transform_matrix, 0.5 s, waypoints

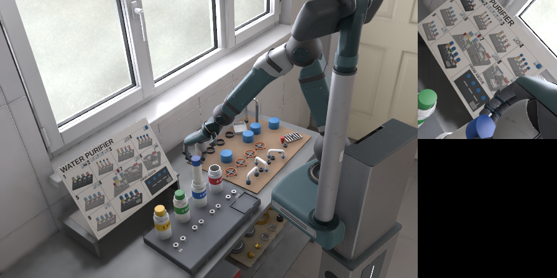R 459 259 257, 1 1 -100, 86 51 1, 29, tips 15 24 124, 21 68 125, 4 68 125. Base. Camera -541 889 1166, 67 -47 -57, -61 -79 -6
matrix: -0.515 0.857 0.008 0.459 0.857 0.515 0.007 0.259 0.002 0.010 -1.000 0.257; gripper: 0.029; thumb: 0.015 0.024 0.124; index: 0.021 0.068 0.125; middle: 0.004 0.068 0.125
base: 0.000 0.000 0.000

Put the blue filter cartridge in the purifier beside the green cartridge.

matrix: -0.514 0.858 0.009 0.460 0.858 0.514 0.006 0.259 0.000 0.011 -1.000 0.198; gripper: 0.014; thumb: 0.016 0.045 0.118; index: 0.020 0.056 0.121; middle: 0.004 0.061 0.122
